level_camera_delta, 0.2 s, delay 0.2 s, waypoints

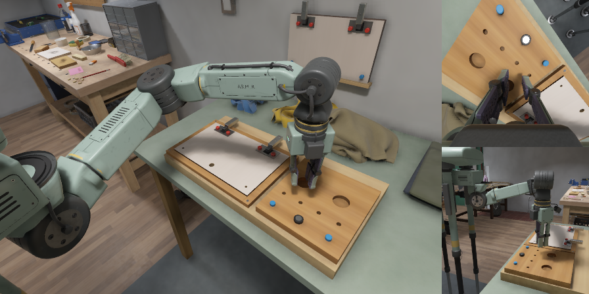R 152 450 432, -1 100 1, -100 -1 -1, 25. Base. Camera 571, -6 62 79, 100 10 0

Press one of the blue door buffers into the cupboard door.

R529509381499499500500 B500500500
